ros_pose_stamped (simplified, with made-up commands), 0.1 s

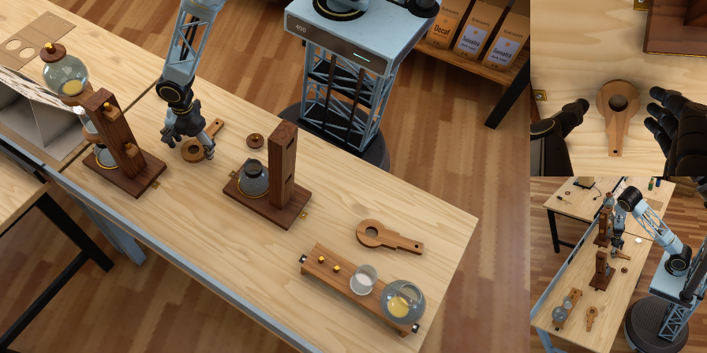R 572 -177 39, 0 -1 -100, 7 -100 1, 100, tips 0 -63 176, 30 60 178, 0 60 178, -30 60 178. Camera 1036 487 1116, -40 -33 -86, -61 80 -2
pose: {position: {x: 0.5723, y: -0.1772, z: 0.0392}, orientation: {x: 0.999, y: 0.035, z: 0.000, w: 0.004}}
gripper: {position: 0.0997}
thumb: {thumb_x: 0.0000, thumb_y: -0.0632, thumb_z: 0.1761}
index: {index_x: 0.0303, index_y: 0.0600, index_z: 0.1782}
middle: {middle_x: 0.0000, middle_y: 0.0598, middle_z: 0.1780}
ring: {ring_x: -0.0303, ring_y: 0.0595, ring_z: 0.1779}

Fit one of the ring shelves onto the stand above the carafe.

pose: {position: {x: 0.5718, y: -0.1769, z: 0.0334}, orientation: {x: 0.999, y: 0.034, z: 0.000, w: 0.004}}
gripper: {position: 0.0973}
thumb: {thumb_x: 0.0000, thumb_y: -0.0617, thumb_z: 0.1762}
index: {index_x: 0.0303, index_y: 0.0584, index_z: 0.1782}
middle: {middle_x: 0.0000, middle_y: 0.0596, middle_z: 0.1780}
ring: {ring_x: -0.0303, ring_y: 0.0598, ring_z: 0.1784}
